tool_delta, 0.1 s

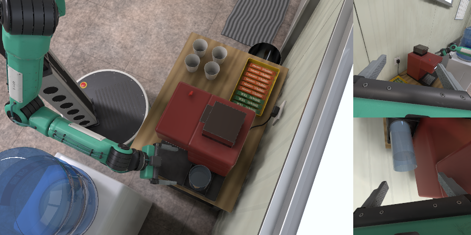R -54 1098 193, 81 59 -3, 5 -2 100, 110. L 64 781 943, 25 7 -96, -96 11 -25, 110. Camera 1348, -4 95 32, 100 4 0

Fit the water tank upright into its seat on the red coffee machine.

done
